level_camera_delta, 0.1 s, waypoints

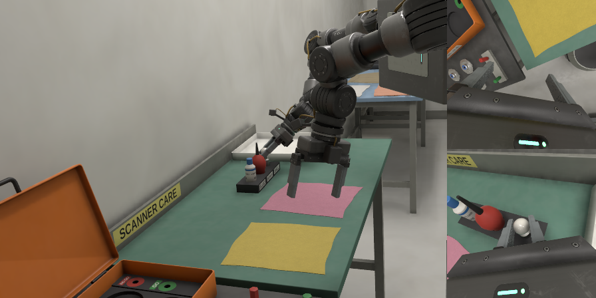R 96 546 1871, -77 64 -10, -12 1 99, 29. L 160 414 1077, -25 97 -5, 87 25 42, 110. Base. Camera 625, -3 27 96, 99 10 0

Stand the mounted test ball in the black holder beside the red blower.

R500500500499500499523 L489509508499510497460 B499500500
